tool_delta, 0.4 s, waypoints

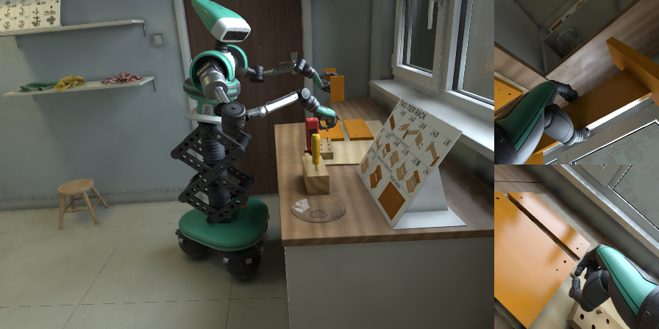R 325 483 1612, 10 99 11, 99 -11 11, 0, tips 18 37 106, 19 54 108, 7 44 67, -10 42 60, -22 40 54. L 469 346 2110, 100 -1 -1, -1 -100 -1, 54, tips 15 -12 124, 24 -81 126, 7 -81 126, -10 -43 56, -22 -42 51. Base. Camera 1291, -3 36 93, 100 9 0

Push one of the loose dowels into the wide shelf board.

R490484499505519525501t500503498i500497499m500499500r500500500l500500500 L500501500500500500485t502471495i498517498m499517495r500501500l501500500 B500500500
